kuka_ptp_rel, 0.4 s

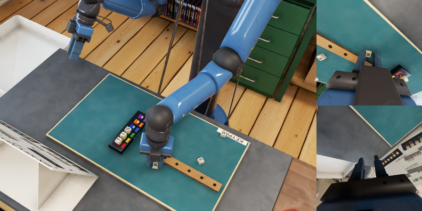R joints 15 -8 134 0 -98 25, 440 -312 169, 46 -12 -88, 59 78 20, 30. L joints -12 25 71 0 -96 36, 578 114 31, 0 0 -100, 41 -91 0, 25. Torso joints 725. Base. Camera 1120 386 1015, -58 -30 -76, -52 85 6

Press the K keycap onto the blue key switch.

L: PTP_REL {A1 0.18, A2 -0.20, A3 0.24, A4 0.01, A5 -0.05, A6 -0.19}
